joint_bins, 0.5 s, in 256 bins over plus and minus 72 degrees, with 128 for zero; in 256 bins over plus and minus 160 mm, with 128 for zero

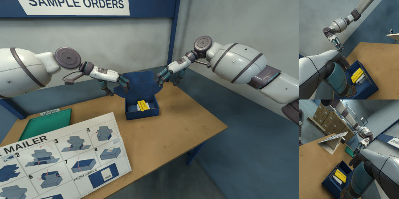R joints 108 41 -70 85 125 -77 -77, 758 -80 251, 11 29 -95, -42 88 22, 93, tips 22 3 153, 29 115 155, 6 118 154. L joints 119 68 -87 113 114 -48 -46, 678 208 235, 23 -16 -96, -19 96 -20, 63, tips 21 -17 153, 30 -100 155, 6 -101 155. Torso joints 425. Base. Head 3 40. Camera 225 7 567, 77 4 -64, 5 -100 0

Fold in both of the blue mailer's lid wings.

132 108 130 99 131 106 104 147 128 134 128 128 115 128 128 119 128 123 121 138 105 151 104 84 138 128 129 128 128 128 128 128 128 128 128 128 128 128 128 128
